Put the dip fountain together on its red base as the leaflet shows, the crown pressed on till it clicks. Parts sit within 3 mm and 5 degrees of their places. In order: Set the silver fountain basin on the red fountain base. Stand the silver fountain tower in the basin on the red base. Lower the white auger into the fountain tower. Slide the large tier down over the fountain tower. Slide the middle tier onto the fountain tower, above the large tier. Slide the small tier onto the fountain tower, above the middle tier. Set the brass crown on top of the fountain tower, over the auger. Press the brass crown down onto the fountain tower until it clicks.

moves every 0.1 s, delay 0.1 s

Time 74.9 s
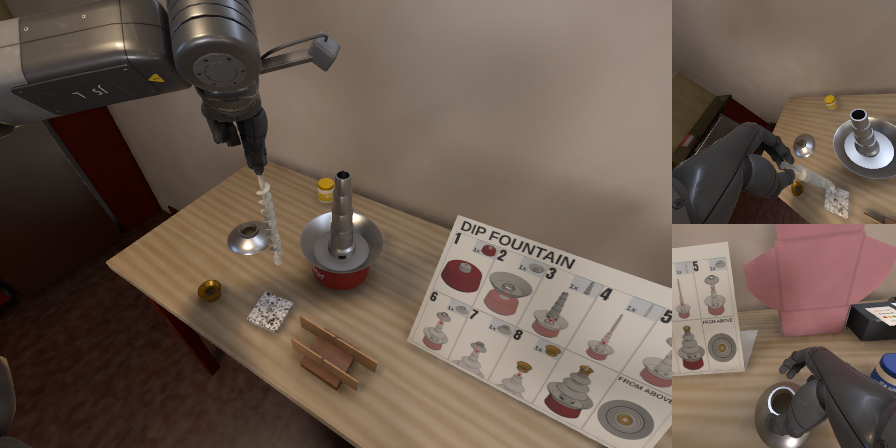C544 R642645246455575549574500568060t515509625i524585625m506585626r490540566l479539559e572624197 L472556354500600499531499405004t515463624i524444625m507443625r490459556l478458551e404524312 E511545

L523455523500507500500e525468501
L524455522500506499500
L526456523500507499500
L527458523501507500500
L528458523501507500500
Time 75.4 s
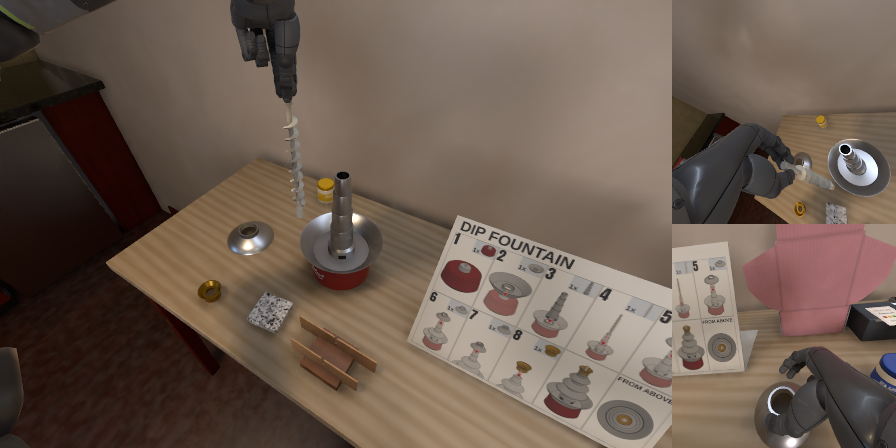C544 R642646246455575549574500568060t515509625i524585625m506585626r490540566l479539559e572624197 L483536365500600499520499402004t515463624i524444625m507443625r490457556l478458551e416513314 E511545

L530460523501507500500
L532463523500507499500
L530472521501506499500
L526484518501505500500
L517501513
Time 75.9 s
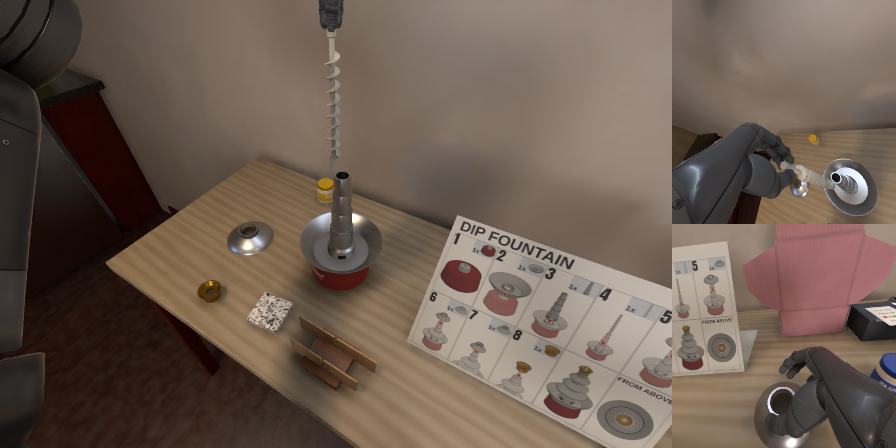C544 R642646246455575549574500568060t515509625i524585625m506585626r490540566l479539559e571624197 L500517377500600499507499400004t515463624i524444625m507443625r490457556l478458551e441504316 E511545

L508516508
L501520504500500499500
L497511501
hold
L500499500
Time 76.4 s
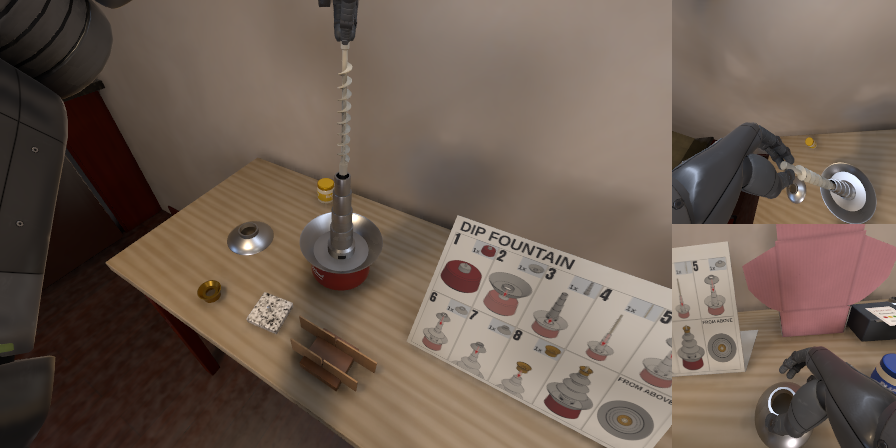C544 R642645246455575549574500568060t515509625i524585625m506585626r490540566l479539559e571624197 L502523379500600499506499400004t515463624i524444625m507443625r490457556l478458551e441506318 E511545

hold
L500500500501500500500
L498500498502500500500
L496501496504500500500
L496506497
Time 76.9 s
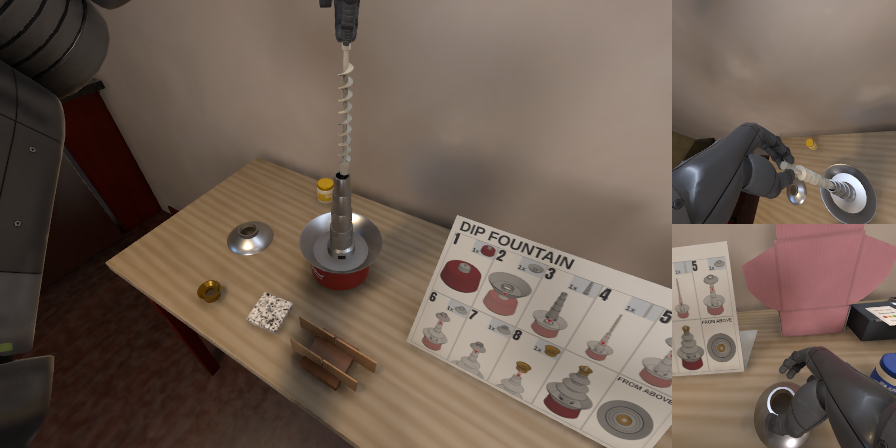C544 R642646246455575549574500568060t515509625i524585625m506585626r490540566l479539559e571624197 L502524378500600502506502400004t515463624i524444625m507443625r490457556l478458551e439506317 E511545

L498511499
L500515501
L500516501
L499517501
L498518501
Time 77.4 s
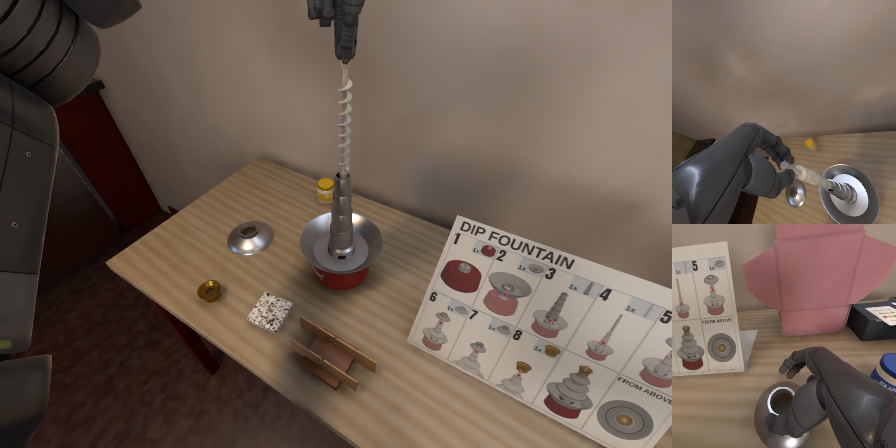C544 R642646246455575549574500568060t515509625i524585625m506585626r490540566l479539559e571624197 L502531377500600503506503400004t515463624i524444625m507443625r490457556l478458551e436510319 E511545

L498521501
L498526501
L499532501
L499534501
L498536501
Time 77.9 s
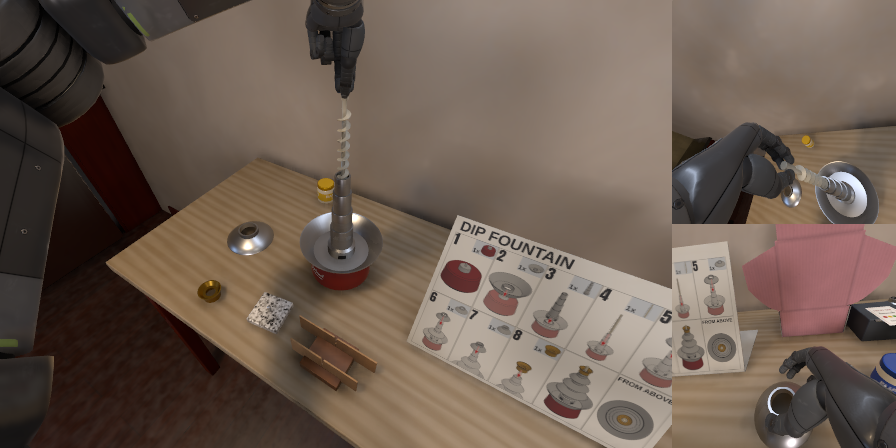C544 R642646246455575549574500568060t515509625i524585625m506585626r490540566l479539559e571624197 L502546378500600503506503400004t515463624i524444625m507443625r490457556l478458551e432516321 E511545

L499536501
L499535501
L499535501
L498534500
L499532500
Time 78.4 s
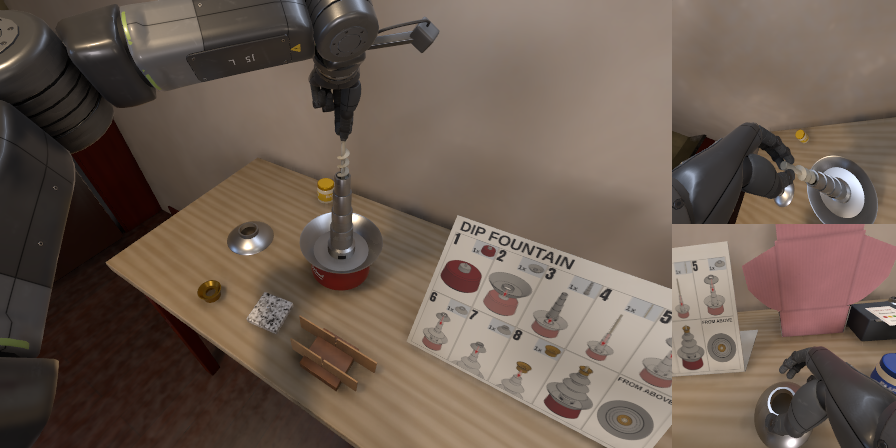C544 R642646246455575549574500568060t515509625i524585625m506585626r490540566l479539559e571624197 L502564378500600503506503400004t515463624i524444625m507443625r490457556l478458551e429524324 E511545

L499527501
L499519501
L498514501
L498512500
L499511500
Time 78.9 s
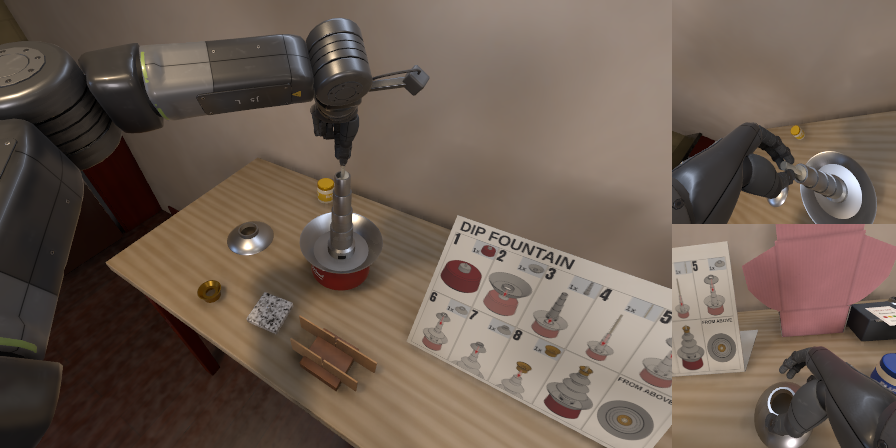C544 R642646246455575549574500568060t515509625i524585625m506585626r490540566l479539559e571624197 L502574378500600503506503400004t515463624i524444625m507443625r490457556l478458551e429529325 E511545

L499510501
L499507501
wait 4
L499499500
hold
L498499500
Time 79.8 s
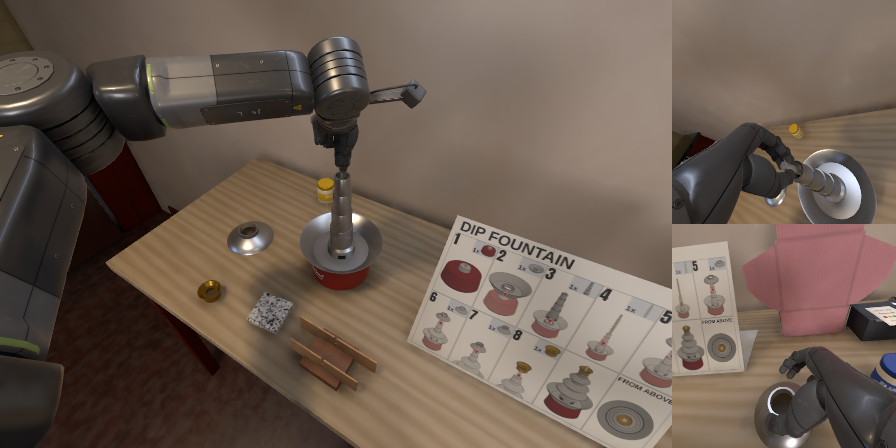C544 R642646246455575549574500568060t515509625i524585625m506585626r490540566l479539559e571624197 L502578378500600503506503400004t515463624i524444625m507443625r490457556l478458551e428531325 E511545

L498499500
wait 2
Lt500495499i500503500m499503499
L499498500t500499500i500501500m500501500
Lt500501500i500499500m500499500
L499499501t500502500i499498500m501498500
L499500501t500502499i499497499m500497499
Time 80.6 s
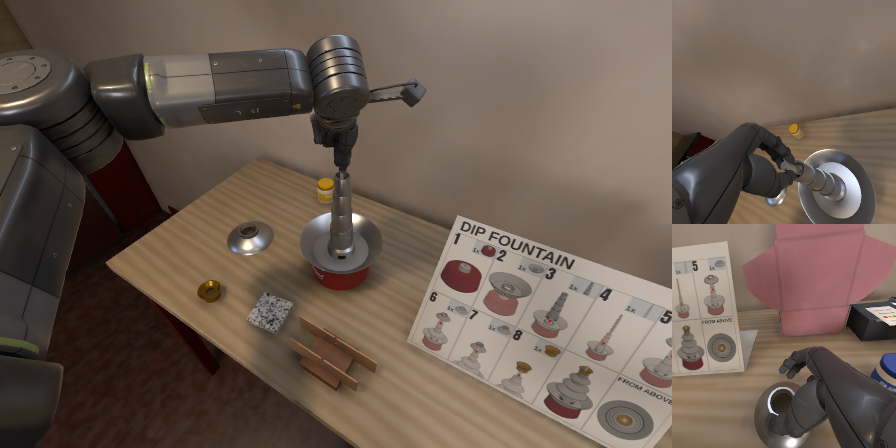C544 R642646246455575549574500568060t515509625i524585625m506585626r490540566l479539559e571624197 L502577378500600503506503400006t515464624i524443626m506443626r490457556l478458551e428530325 E511545

Lt500503500i500497500m500497500
Lt500508500i500491500m500491500r500502504l500501503
Lt500509500i500491500m500491500r500501504
Lt500507500r500502507l501502506
hold
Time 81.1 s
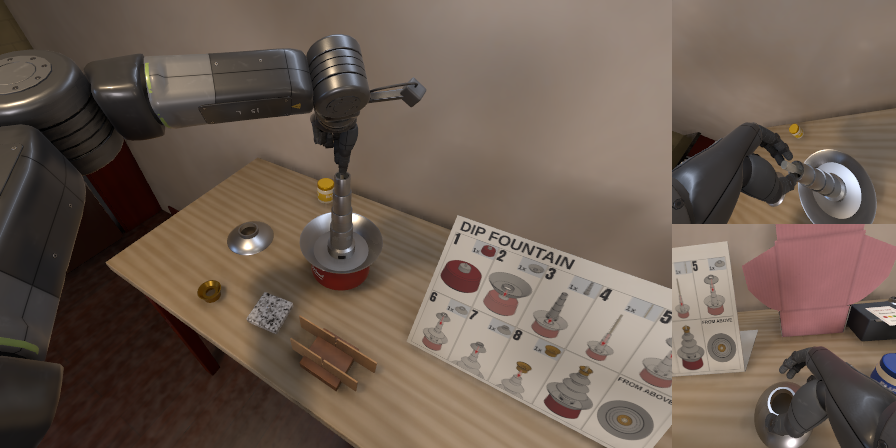C544 R642646246455575549574500568060t515509625i524585625m506585626r490540566l479539559e571624197 L502577378500600503506503400025t515473624i524433625m507433625r490458559l478459554e428530325 E511545

Lr500500504l500500503
L499492500r500500502l500500502
L499479500r500500502l500500502
L497471501500500499500
L493472503501499497500r500500502
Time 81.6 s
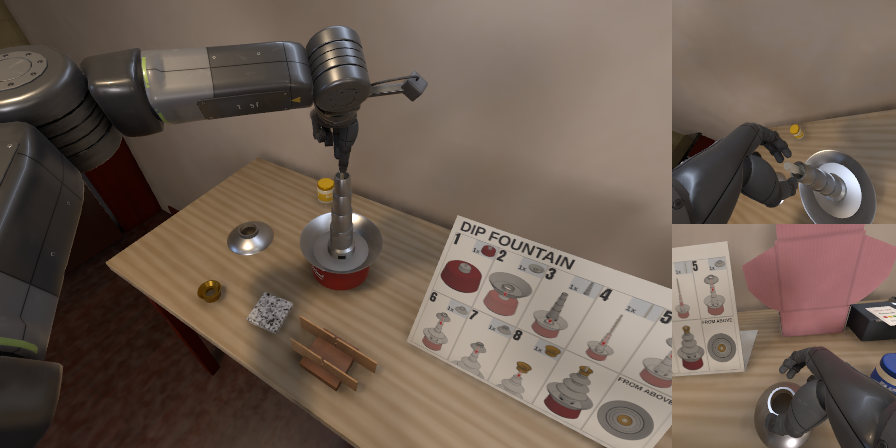C544 R642646246455575549574500568060t515509625i524585625m506585626r490540566l479539559e571624197 L502572378500600503506503400028t515475624i524432625m507431625r490459565l478461559e428527324 E511545

L482486507501497495500r500501501
L470503511501496494500
L461519514501496492500
L458529516502495490500
L457535517502494489500
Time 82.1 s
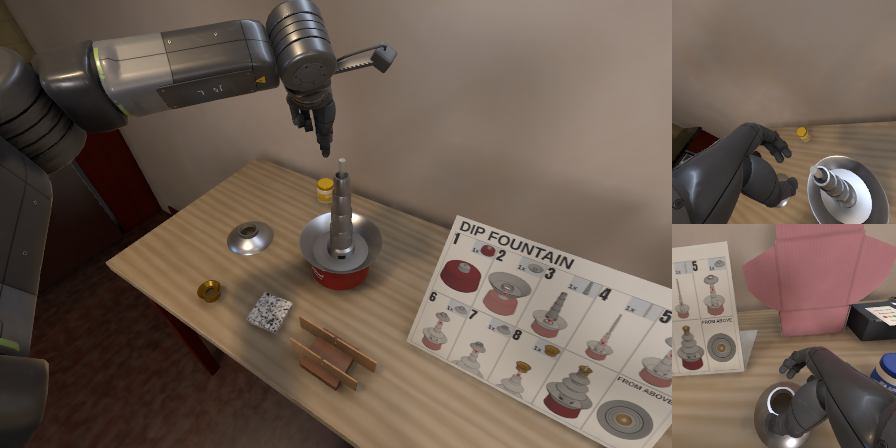C544 R642646246455575549574500568060t515509625i524585625m506585626r490540566l479539559e571624197 L489572382510599506512504401028t515475624i524432625m507431625r490460566l478461559e413533320 E511545

L459537516502494489500e463524485
L460537515502494489500e466521483
L462538515502494489500e470522483
L462539515503494490500e474526484
L462541516503494490500e477525483
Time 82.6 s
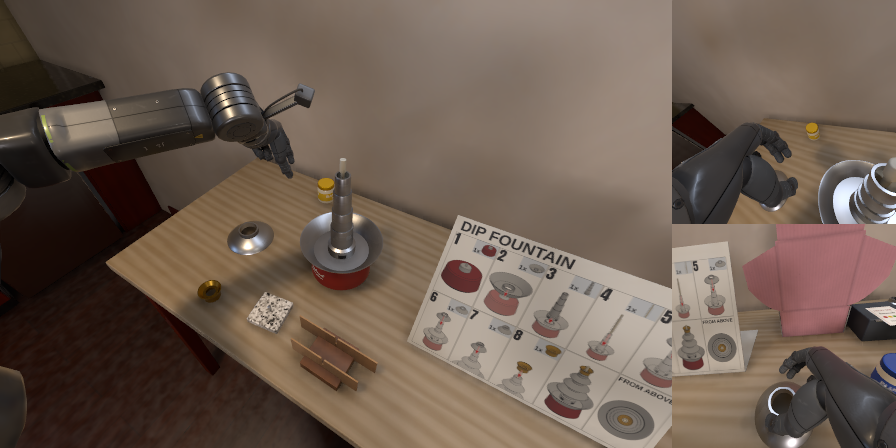C544 R642645246455575549574500568060t515509625i524585625m506585626r490540566l479539559e572624197 L469591390528595512524505403028t515475624i524432625m507431625r490460566l478461559e397545312 E511545

L463542516502494489500
L464541515502494489500
L465542515503493489500
L466543515503493489500
L467544514502494489500
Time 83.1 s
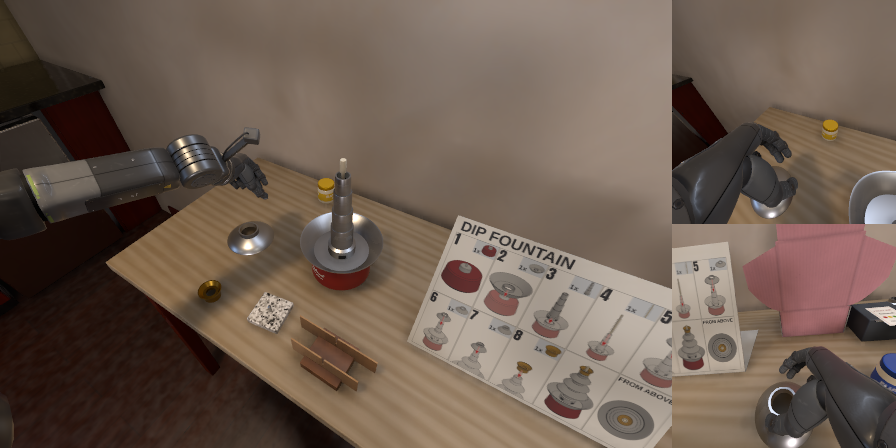C544 R642645246455575549574500568060t515509625i524585625m506585626r490540566l479539559e572624197 L451613398544587521536504407028t515475624i524432625m507431625r490460566l478461559e389557304 E511545

L468544514502494490500
L471546513502494490500
L475548512503494489500
L482545508502495492500
L490539504501497496500
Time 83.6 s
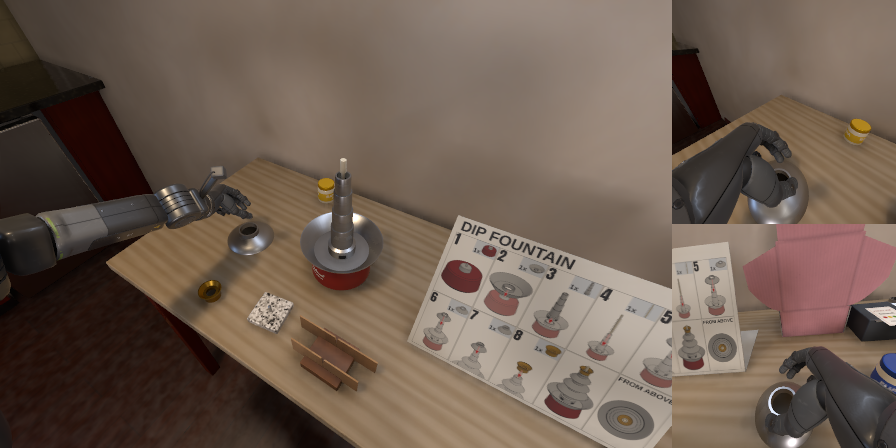C544 R642645246455575549574500568060t515509625i524585625m506585626r490540566l479539559e572624197 L436637404557576529546500411028t515475624i524432625m507431625r490460566l478461559e391570303 E511545

L498525502
L500513501
hold
hold
hold
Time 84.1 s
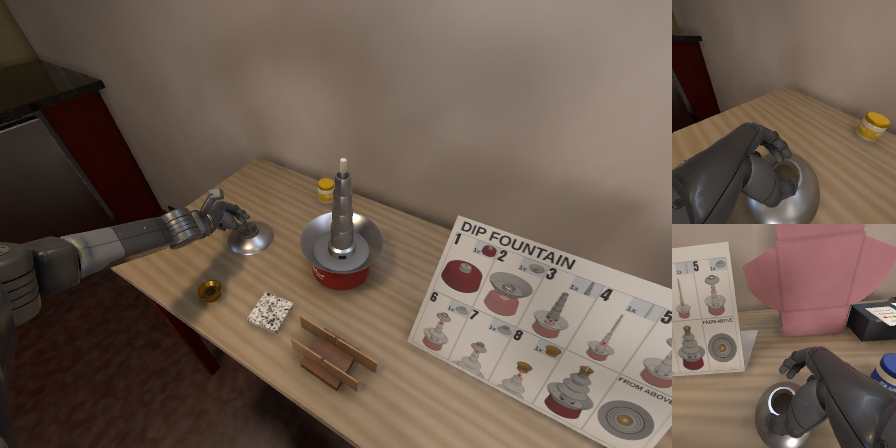C544 R642645246455575549574500568060t515509625i524585625m506585626r490540566l479539559e572624197 L434646404558575531547500412028t515475624i524432625m507431625r490460566l478461559e393575303 E511545

hold
hold
L501499501
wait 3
Lt500502501i500497501m500501500
Lt500510502i499487502m499510494
Lt500523502i496475502m498519477
Lt500531499i494469498m499524459
Lt500528497i494476496m501514459
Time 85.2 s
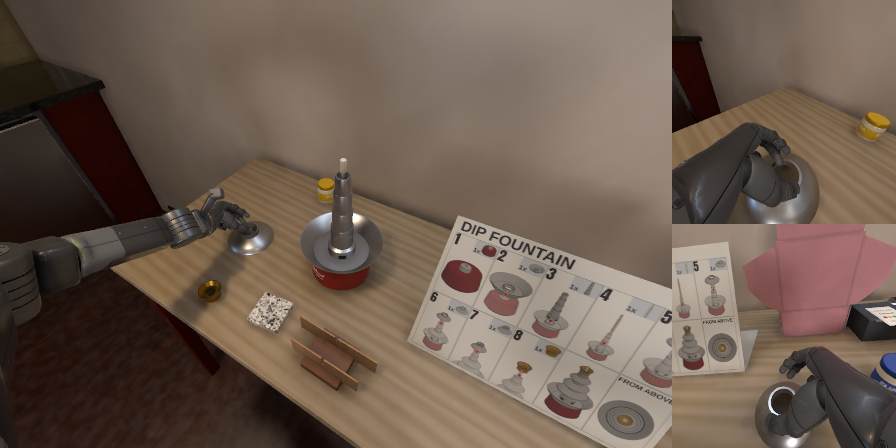C544 R642645246455575549574500568060t515509625i524585625m506585626r490540566l479539559e572624197 L435646405558575531547500412045t515490627i521413628m504447610r490460566l478461559e393575303 E511545

Li495487496
Lm500500489
Lm500500496
hold
hold
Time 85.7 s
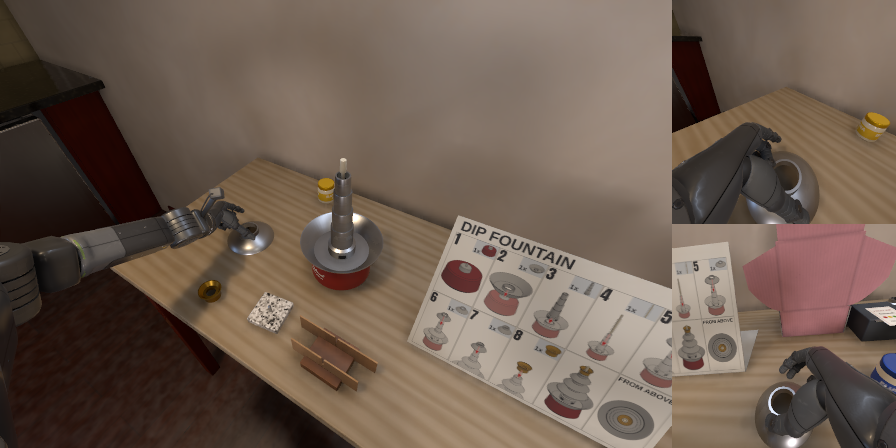C544 R642645246455575549574500568060t515509625i524585625m506585626r490540566l479539559e572624197 L435646405558575531547500412072t515512623i515394624m506456575r490460566l478461559e393575303 E511545

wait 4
L499505500t501492502i500510502
L498511500t501486502i500515502
L498514500t501485501i500516501
L500513501t500489500i500510500
Lt500497500i500504500
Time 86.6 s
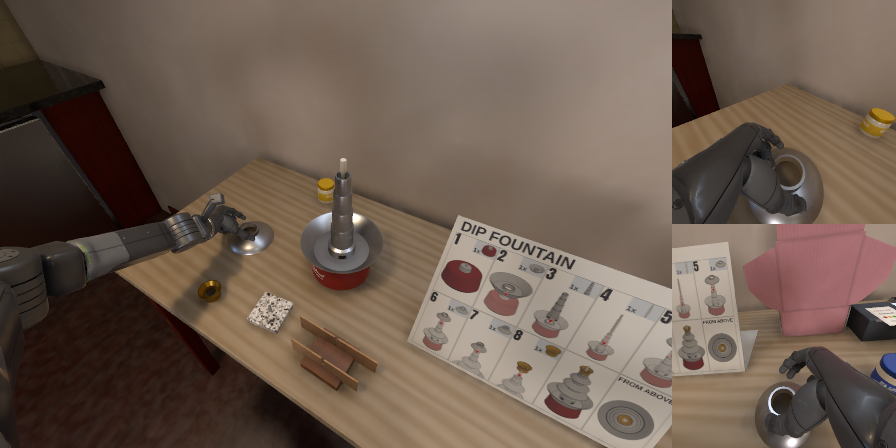C544 R642645246455575549574500568060t515509625i524585625m506585626r490540566l479539559e572624197 L434650405558575531547500412048t516497625i515412625m506456575r490460566l478461559e395578304 E511545

L500503500t499496500
Lt500496500i500505500m500500499
Lt500500499i500501500
Lt500500499i500502500
L500500501t500499500i500502500
L500502500t500493500i500508500m500500501
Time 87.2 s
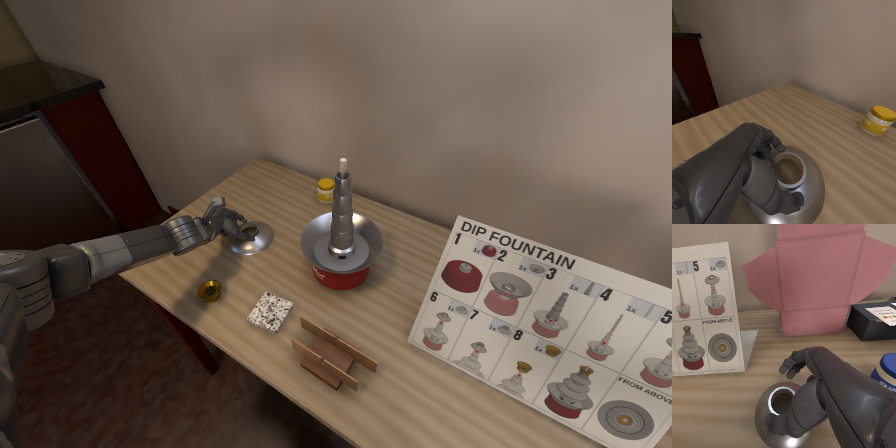C544 R642645246455575549574500568060t515509625i524585625m506585626r490540566l479539559e572624197 L434651404558575531547500412044t515494624i515415626m506456574r490460566l478461559e395578303 E511545

Lt500487501i500510500
Lt500496500i500502500m500501500
Lt500495500i500504500m500500498r500499498l501500499
Lt501491499i501509499m500500497r500500497l501500497
L500500501m500500497
Lt501488499i501513498m500500497r500500497
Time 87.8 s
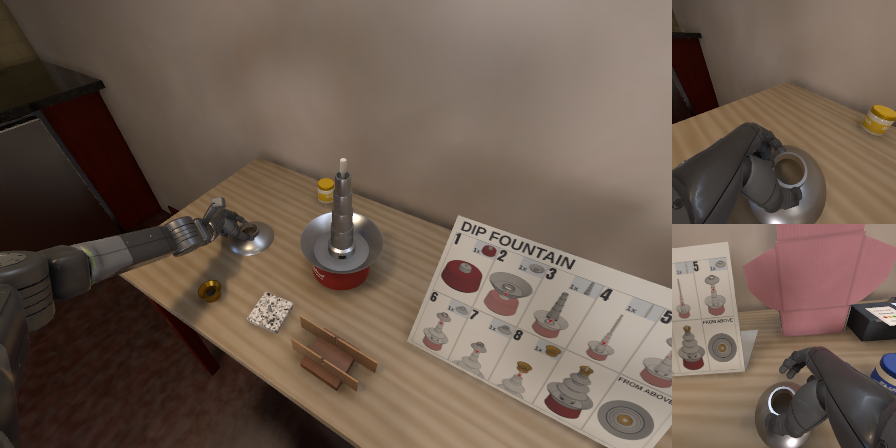C544 R642645246455575549574500568060t515509625i524585625m506585626r490540566l479539559e572624197 L434652404558575531547500412033t516487624i515421626m506456571r490460563l479460557e395579303 E511545

Lm500500497r500500497l501500498
Lm500500497l501499498
Lt500487499m501500497r500500497l500499498
hold
Lm500500497r500499497l500500498
hold
Lm500500497r500499498l500499498
L500498500
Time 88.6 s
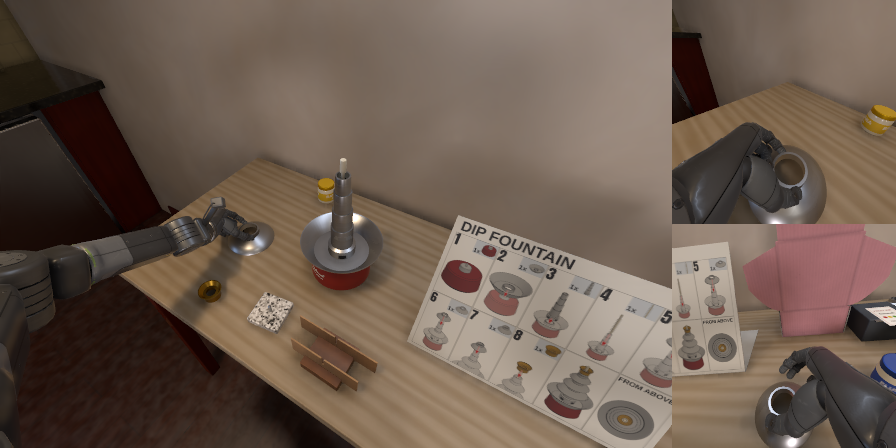C544 R642645246455575549574500568060t515509625i524585625m506585626r490540566l479539559e572624197 L434652404558575531547500412033t516487625i515422625m506456565r490459558l479459552e395579303 E511545

L500487500
L501473501501500500500m500499498r500499499l500499499
L504459500
L509452498
L514447496500502500500r499499499
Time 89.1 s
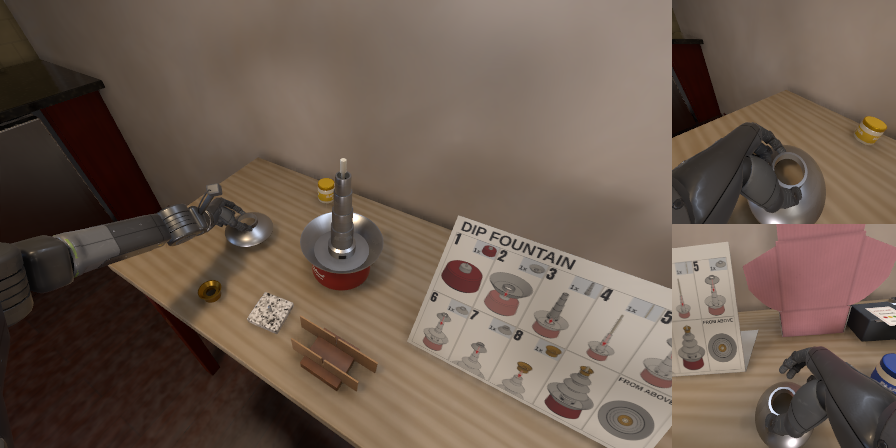C544 R642645246455575549574500568060t515509625i524585625m506585626r490540566l479539559e572624197 L436637404558575532547501412034t515487625i515422625m507455562r490458556l478458551e390571302 E511545

L519447495499503500500
L522447495499504500500e492472499
L524449494500505500500e495474501
L526450494500506500500
L528450493500505500500
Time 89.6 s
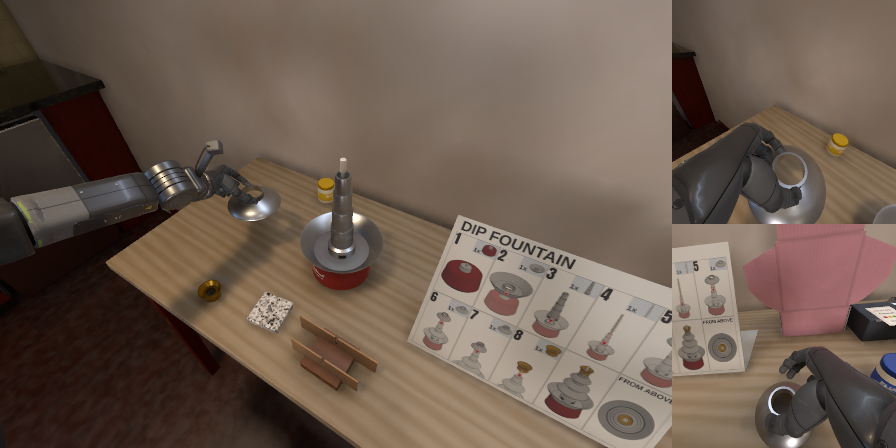C544 R642645246455575549574500568060t515509625i524585625m506585626r490540566l479539559e572624197 L447610401560575527541500409034t515487625i515422625m507455562r490458556l478458551e386558301 E511545

L528452492500505500500
L530452491500505500500
L531453490500505500500
L533454489500505500500
L533456488500505500500
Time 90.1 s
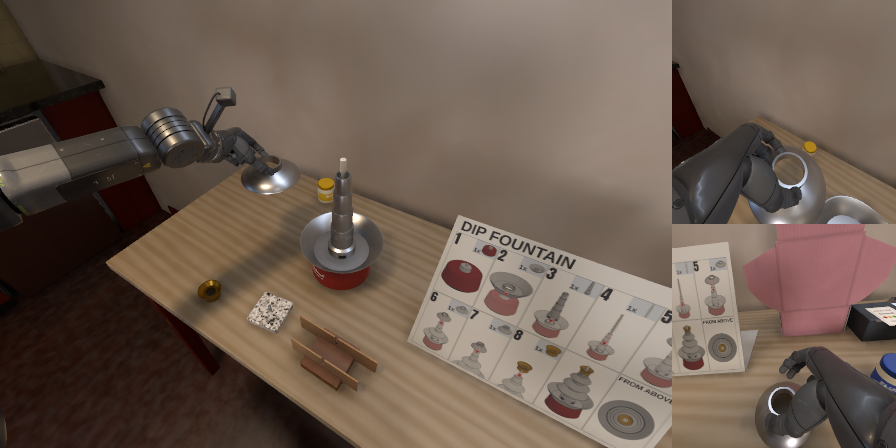C544 R642645246455575549574500568060t515509625i524585625m506585626r490540566l479539559e572624197 L461588397562575523534501406034t515487625i515422625m507455562r490458556l478458551e387551303 E511545

L535457487500505500500
L536459485500505499500
L538460484499505499500e515480512
L540463482499505500500
L541468481500505500500
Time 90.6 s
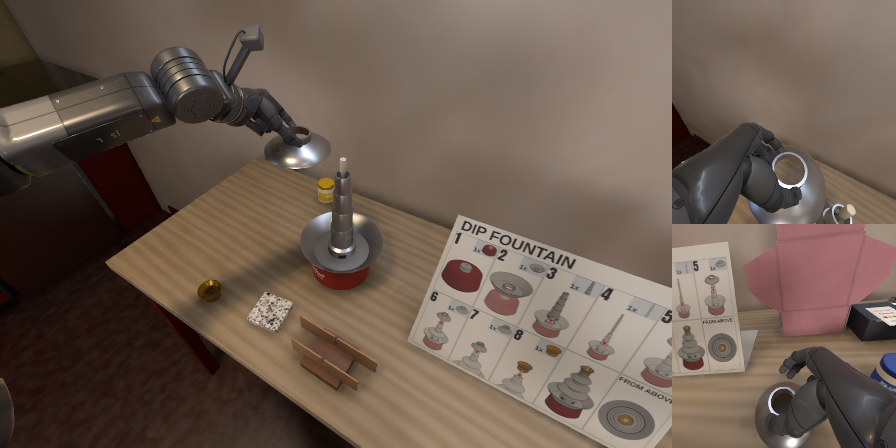C544 R642645246455575549574500568060t515509625i524585625m506585626r490540566l479539559e572624197 L482564388564575516524500403034t515487625i515422625m507455562r490458556l478458551e395541309 E511545

L543476478500505500500
L541487478500505500500
L532503482500504500500
L520520488500503500500
L508531495
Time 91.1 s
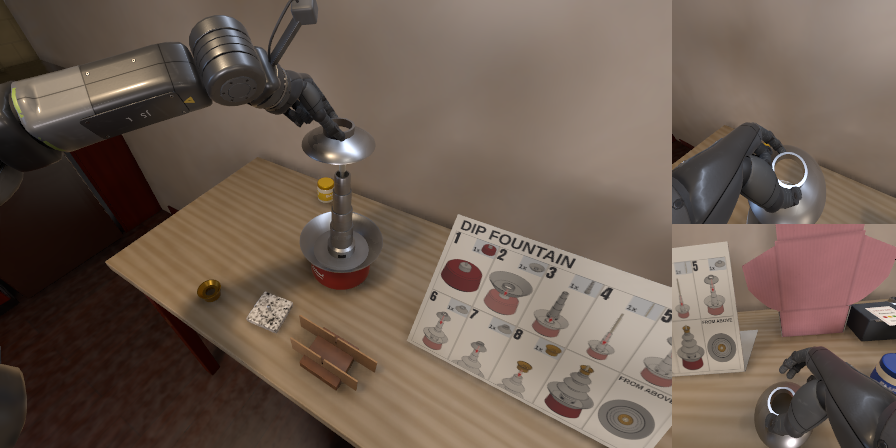C544 R642645246455575549574500568060t515509625i524585625m506585626r490540566l479539559e571624197 L500561378565575511517500401034t515487625i515422625m507455562r490458556l478458551e402539315 E511545

L502535500
L499534501
L499531501
L499519501
hold
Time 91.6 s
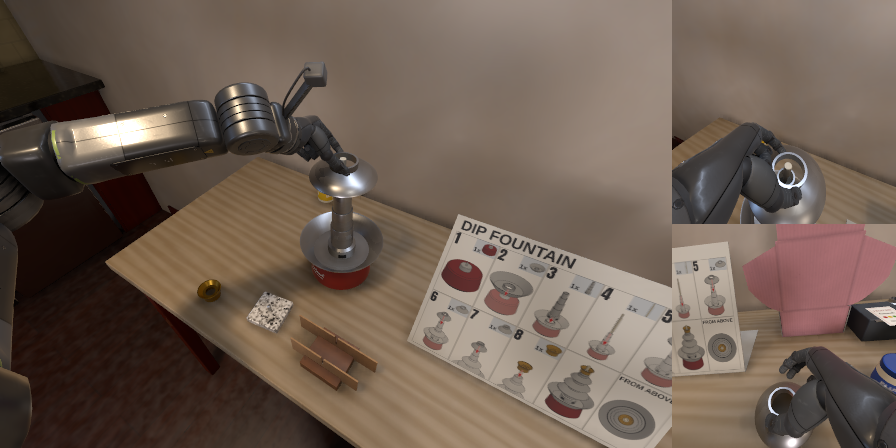C544 R642645246455575549574500568060t515509625i524585625m506585626r490540566l479539559e572624197 L501577378565575511517500401034t515487625i515422625m507455562r490458556l478458551e402546316 E511545

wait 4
L499500501
hold
hold
L498502502498500499500
L498506503497500498500
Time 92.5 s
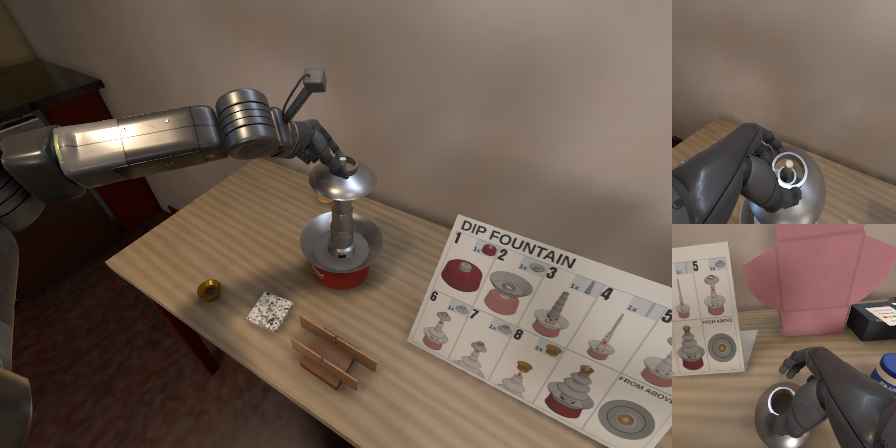C544 R642645246455575549574500568060t515509625i524585625m506585626r490540566l479539559e572624197 L501577378565575511517500401034t515487625i515422625m507455562r490458556l478458551e402547315 E511545

L498514503497500499500
L499523501e500507500
L500528500e500509500
L500531500
L500533501
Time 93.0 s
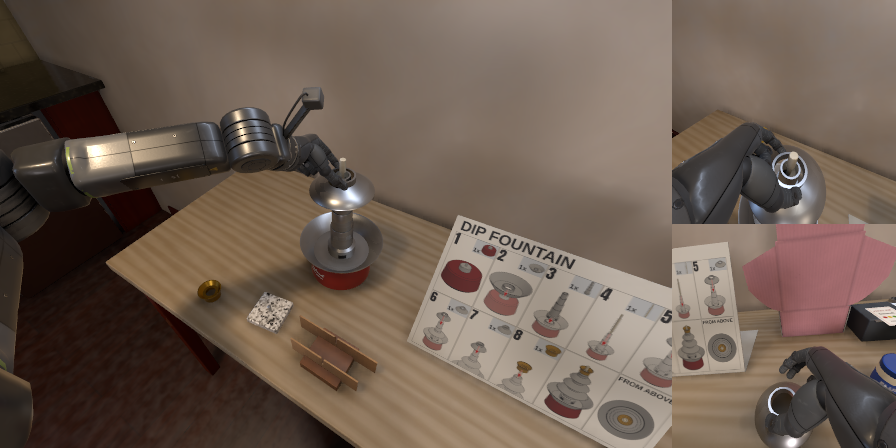C544 R642645246455575549574500568060t515509625i524585625m506585626r490540566l479539559e572624197 L500588379566575509516497401034t515487625i515422625m507455562r490458556l478458551e402552315 E511545

L500532501
L500528500
L499521500
L499514500
L499511501
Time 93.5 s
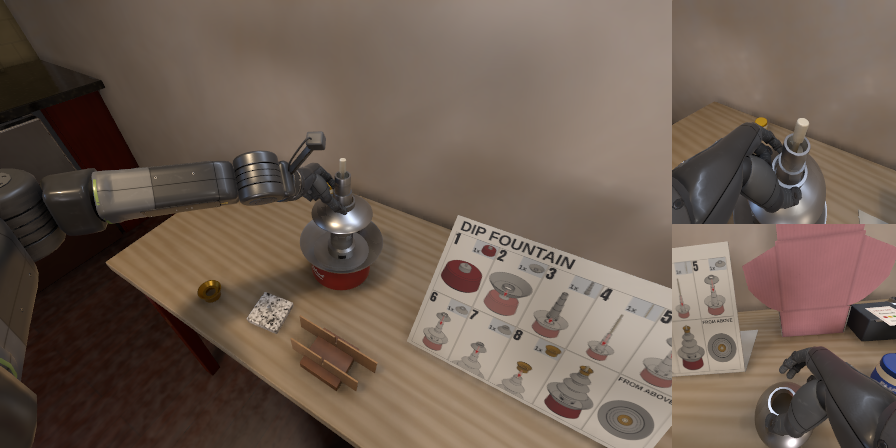C544 R642645246455575549574500568060t515509625i524585625m506585626r490540566l479539559e572624197 L500602379566575509517497401034t515487625i515422625m507455562r490458556l478458551e402558315 E511545

L500513501
L500518500
L500521500
L499522501
L500518501
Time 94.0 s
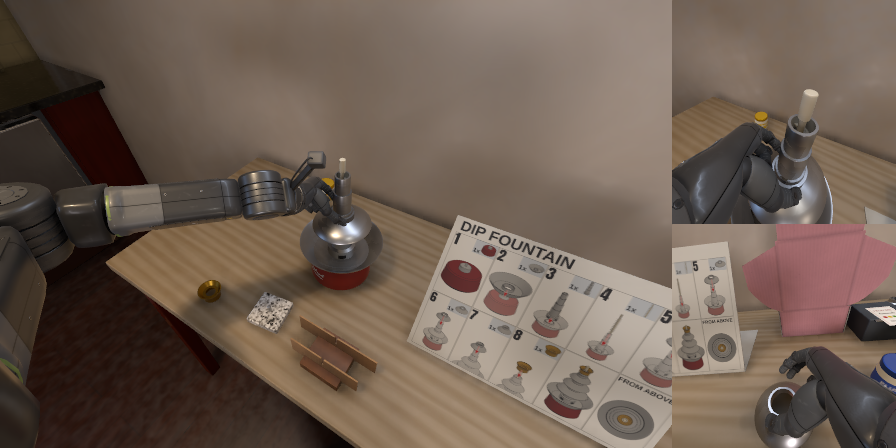C544 R642645246455575549574500568060t515509625i524585625m506585626r490540566l479539559e572624197 L500611379566575509517497401034t515487625i515422625m507455562r490458556l478458551e403564315 E511545

L500512500
L499506500
hold
hold
hold
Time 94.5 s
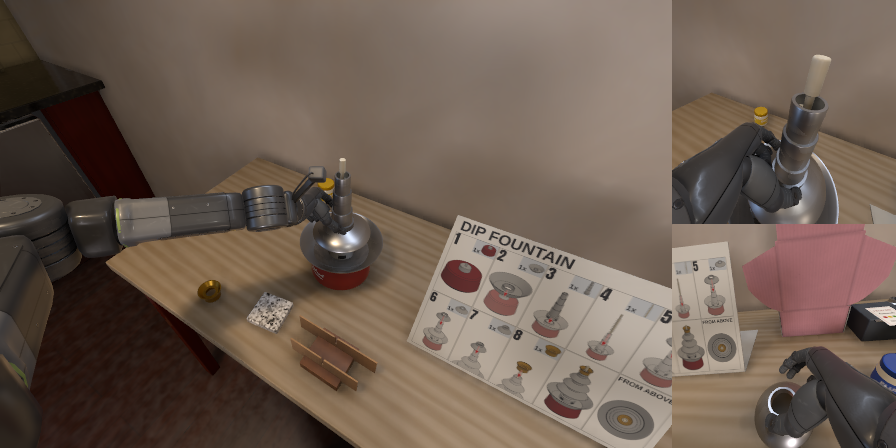C544 R642645246455575549574500568060t515509625i524585625m506585626r490540566l479539559e572624197 L500616379566575509517497401034t515487625i515422625m507455562r490458556l478458551e404566315 E511545

hold
hold
L500501501
hold
hold
Lt502487498i501511499r500499500
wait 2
Lt500494500i500506500
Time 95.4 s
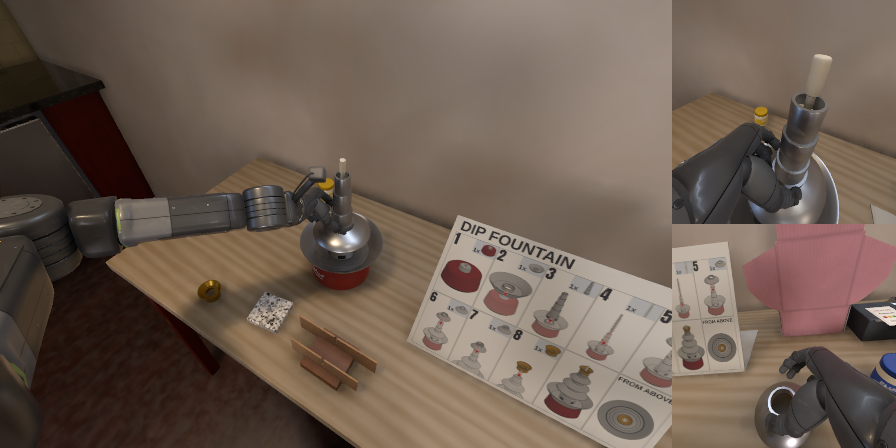C544 R642645246455575549574500568060t515509625i524585625m506585626r490540566l479539559e572624197 L500616379566575509517497401034t516487624i516421625m507455562r490457556l478458551e404566315 E511545

L500499500t499500500i500501500r500501500
Lt499501500i500499500
Lt500502500i500499500
Lt500502500i500498500
Lt500503500i500498500
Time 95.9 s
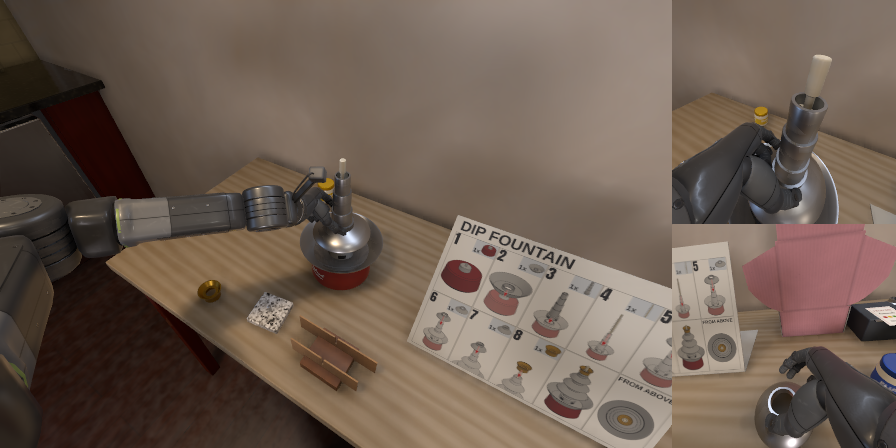C544 R642645246455575549574500568060t515509625i524585625m506585626r490540566l479539559e572624197 L500616378566575509517497401038t515490624i515419626m507455562r490458556l478458551e404566315 E511545

Lt500508500i500491500m500501504r500500503l501502502
Li500491500m500501506r500501504l500501503
Lr500502508l501502505
Lm500500506r500501506l500501503
L499499501m500500506
Lm500500505r500500502l501501503
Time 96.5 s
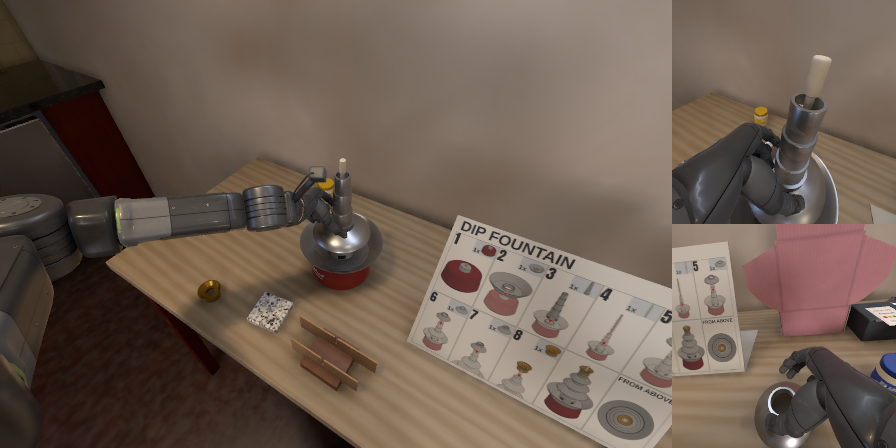C544 R642645246455575549574500568060t515509625i524585625m506585626r490540566l479539559e572624197 L500616379566575509517497401049t515497624i515410626m507456571r490460564l478460556e404566315 E511545

Lr500500502
L500500501
Lm500500501l500500502e501498501
hold
hold
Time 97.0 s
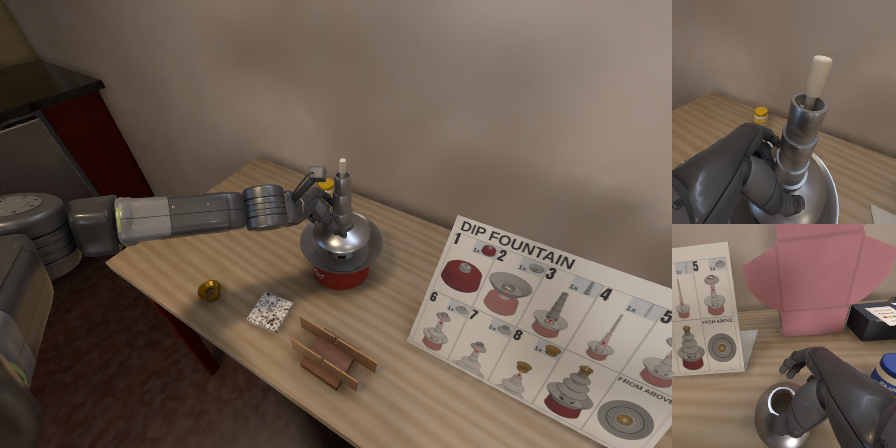C544 R642645246455575549574500568060t515509625i524585625m506585626r490540566l479539559e572624197 L500616379566575509517497401049t515498624i515410626m507456574r490460566l479461559e404565315 E511545

Rt500499500i499501500m500499500
Rt500495501i498506501m499488496
Rt500487500i495514500m498470481
Rt500482499i493518499m499463462
Rt500484498i493514498m501472458
Ri496508498
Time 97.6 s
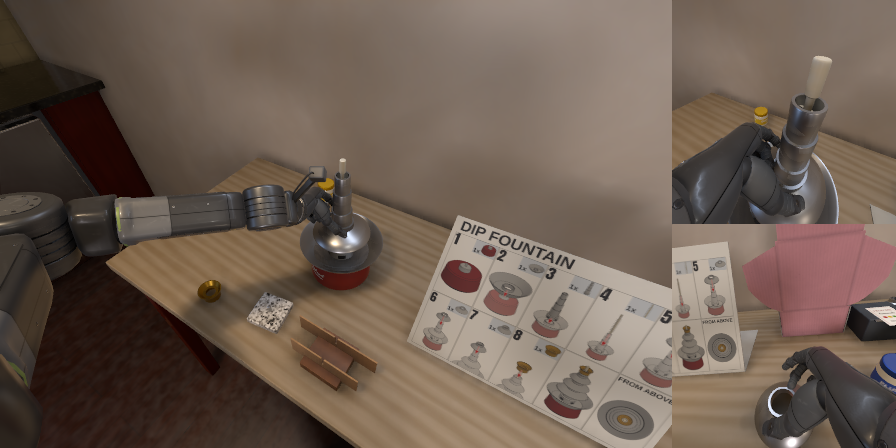C544 R642645246455575549574500568066t515494625i518601625m505550598r490540566l479539559e572624197 L500616379566575509517497401049t515498624i515410626m506456574r490460566l479461560e404565315 E511545

hold
Rm500499494
Rm500500496
R500503500t500505501i499495501
R500508498t500510501i499489501
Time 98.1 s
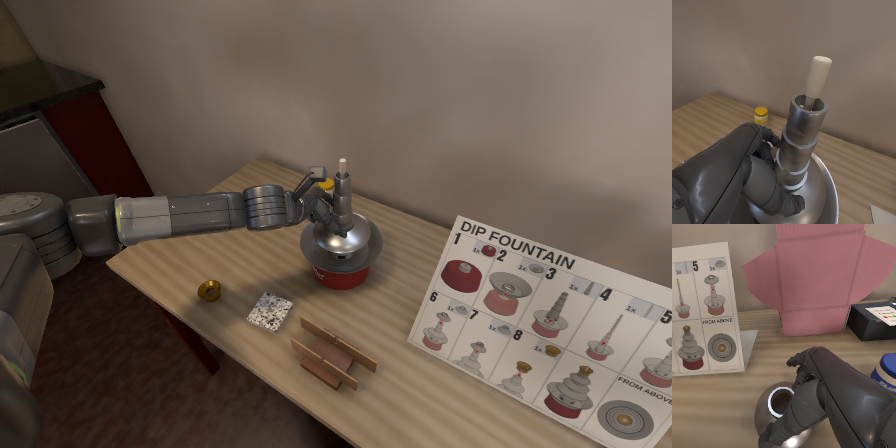C544 R642645246455575549574500568071t515488623i515606624m506543575r490540566l479539559e572624197 L500616379566575509517497401049t515498624i515410626m506456574r490460566l479461560e404565315 E511545

R500512498t500512501i499489501
R500513499t500513500i500488500
R499511500t500512500i500488500
Rt500505500i500494500
Rt500502500
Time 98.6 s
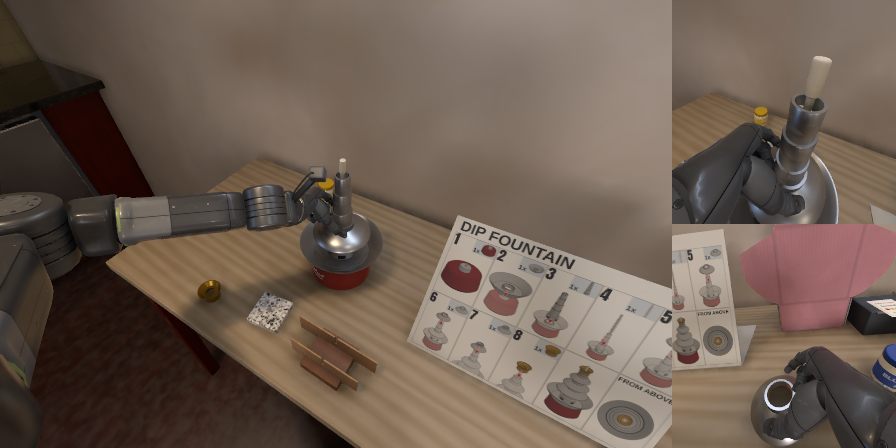C544 R642651245455575549573500568043t515506624i515587625m506543575r490540566l479539559e571624198 L500616379566575509517497401049t515498624i515410626m506456574r490460566l479461560e404565315 E511545

Rt501512500i501490500m500500498r500500499l500500499
Rt500502500i500497500m500500499r499500500l501500500
Rt500503500i500495500r500500499
R500500501t500499500i500498500r500500501l500500501
R501501501t500506500i500495500
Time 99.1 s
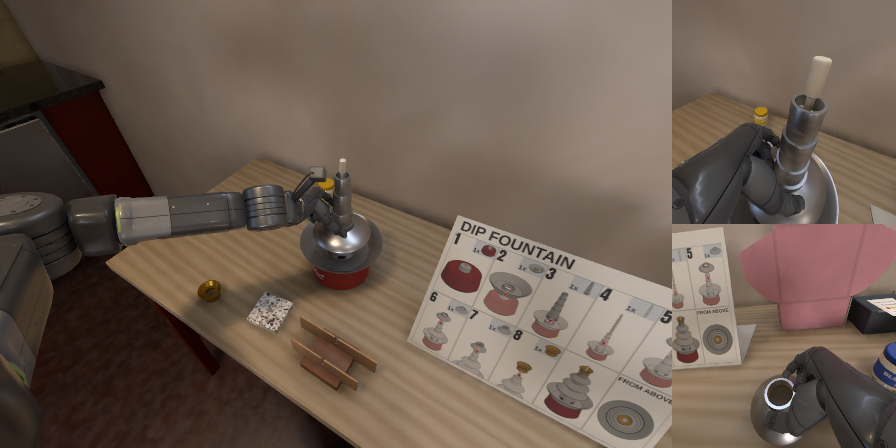C544 R642651245455575549574500568036t515511625i515581625m506543574r490540566l479539559e571624198 L500616379566575509517497401049t515498624i515410626m506456574r490460566l479461560e404565315 E511545

R501501501t500510500i500495500
Rt500510500i500495500
Rt500499500i500499500
Rt500502499i501494499r500500499l501500499
Rt500506499i501489499m500500497r500500497l501500497
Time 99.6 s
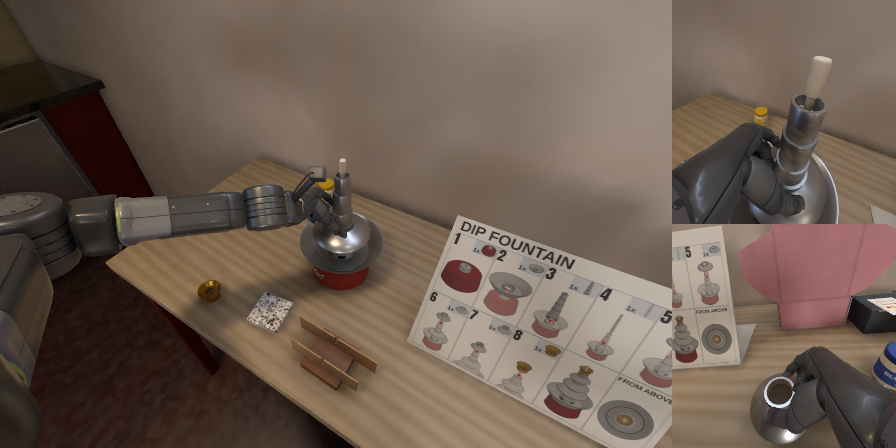C544 R642652245455575549574500568029t515516625i515578625m506543574r490540566l478539560e571624198 L500616379566575509517497401049t515498624i515410626m506456574r490460566l479461560e404565315 E511545

Rt500511498i501488498
Ri501490499m500500497r500500497
Rt501513498i501489498m500500497r500500497l501500497
Rm500500497r500500497
Rm500500497r500500497
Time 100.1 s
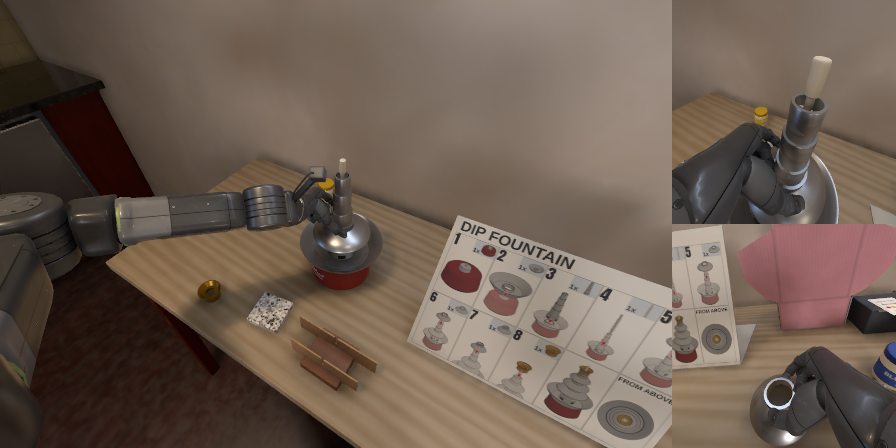C544 R642652245455575549574500568028t515517624i515575625m506543570r490540562l479539556e571624198 L500616379566575509517497401049t515498624i515410626m506456574r490460566l479461560e404565315 E511545

Rm500500497r500500497l500500498
hold
Rm500500497r500501497l500501498
R499492500 L495494500
R499480501 L486485499
R496469505500498500500m500501498r499501499l500501499 L479477498
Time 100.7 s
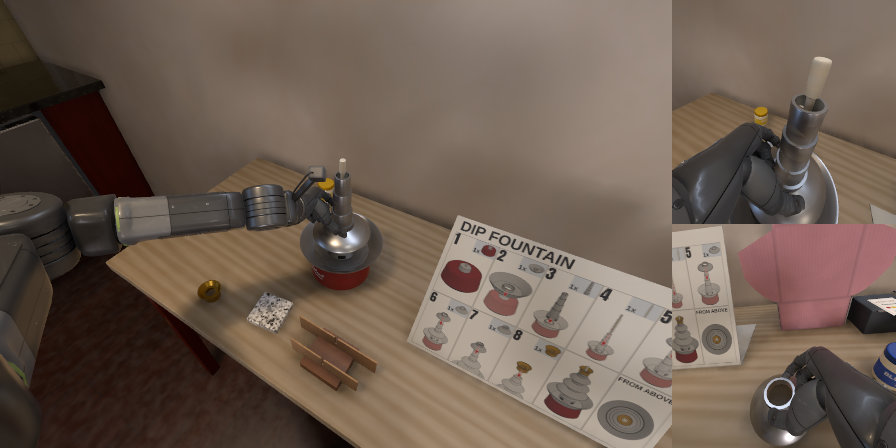C544 R642650245455575549574500568028t515517624i515575625m506543565r490541558l479540552e571624197 L499614378566575509517497401049t515498624i515410626m506456574r490460566l479461560e401563314 E511545

R489462513500494500500 L475473498
R482460523500490500500e508499501 L472470499500499500500
R476462530500489500500m500501499r500501499l500501499e508500503 L469468500500497500500
R472465534500489500500e508495493 L464466502500495500500
R469467536500488501500e509494492 L459464505500493500500
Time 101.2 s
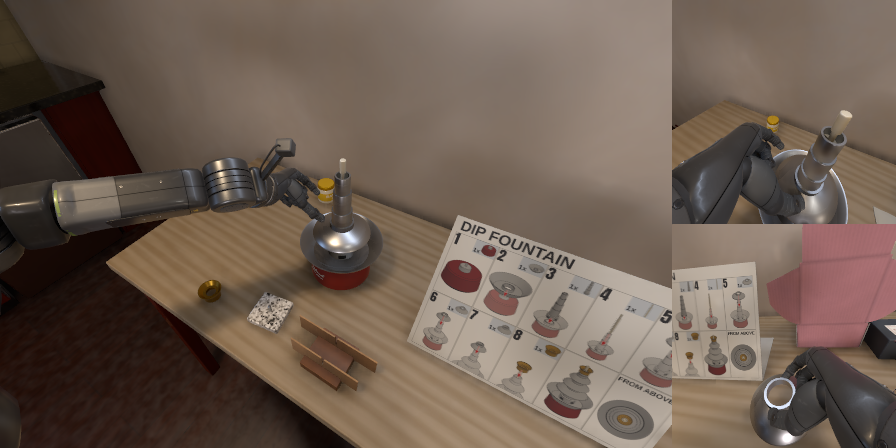C544 R633631255450576542564500577028t515517624i515575625m506545563r490542557l478541551e575623196 L485599377566575511520497402049t515498624i515410626m506456574r490460566l479461560e390554306 E511545

R468469536500488501500e512497501 L456464507500492500500
R468471537501489501500 L456465509499493500500
R468472537501489500500 L455466510499493500500
R467472538500489500500 L454466511500493500500
R467472538500488500500 L454466510500493500500
